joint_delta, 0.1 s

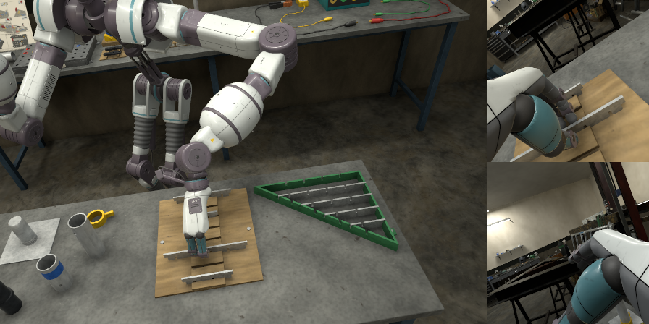R joints 69 7 -15 133 26 -86 69, 659 30 488, 39 83 -41, 90 -24 38, 119, tips 21 -14 152, 30 130 154, 6 130 155. L joints 63 87 -56 106 43 -52 68, 649 625 37, 6 4 -100, -87 -49 -8, 12, tips 22 -41 154, 33 -74 154, 9 -74 155. Torso joints 471. Base. Camera 1122 1021 890, -66 -32 -68, -37 93 -8

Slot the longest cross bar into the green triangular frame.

Rt500500500 L497498498498494503505499t500500500i500500500m500500500 B500500500
